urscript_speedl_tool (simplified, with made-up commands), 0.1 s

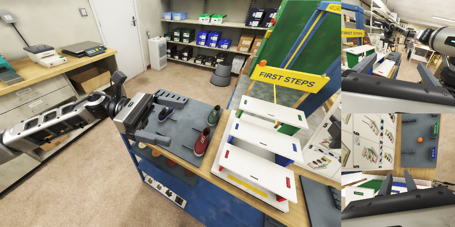R 453 298 162, 36 93 -2, -24 7 -97, 32. L 6 208 195, 95 -3 -30, -30 0 -95, 110. Base. Camera 1337, 0 69 72, 100 0 0

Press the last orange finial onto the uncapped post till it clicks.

right: speedl(in_tool([0.092, 0.175, 0.210, -0.33, 0.24, 0.39]), a=5)
right: rq_move(181)
left: speedl(in_tool([0.000, 0.000, 0.000, 0.00, 0.00, 0.00]), a=5)
left: rq_move(0)
set_base([0.000, 0.000, 0.00])
